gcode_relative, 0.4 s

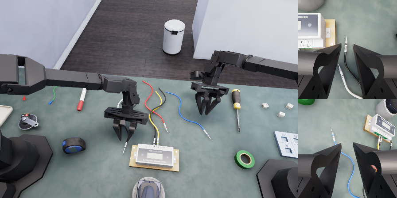R 287 -179 95, -62 12 -78, -30 88 38, 24. L 172 107 47, -56 6 -83, 9 100 1, 24. Camera -69 -4 627, 59 6 -80, 10 -99 1

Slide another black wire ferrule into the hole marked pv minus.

T1 G91 G1 X0.5 Y-0.5 Z-0.1 A0.0 B0.0 C0.0 S24.0
T2 G91 G1 X-0.4 Y-2.2 Z-12.7 A-0.5 B0.2 C-1.2 S19.6
